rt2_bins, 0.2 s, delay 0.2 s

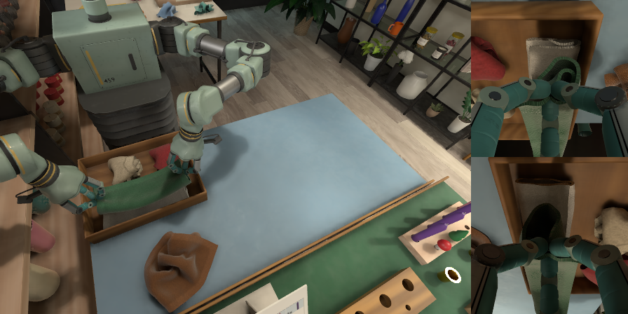R 506 -168 139, 0 26 -97, -86 49 13, 4, tips 0 -10 145, 8 4 144, -9 5 144. L 509 85 139, 0 -25 -97, 87 47 -13, 4, tips 0 10 144, 8 -2 143, -9 -5 144. Base. Camera 914 33 742, -51 30 -81, 43 90 6

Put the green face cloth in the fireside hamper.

0 128 123 117 126 127 128 255 128 128 128 128 128 128 128 128 128 128 123 116 130 128 128 254 128 128 128 128 128 128 128 128 128 128 128 128
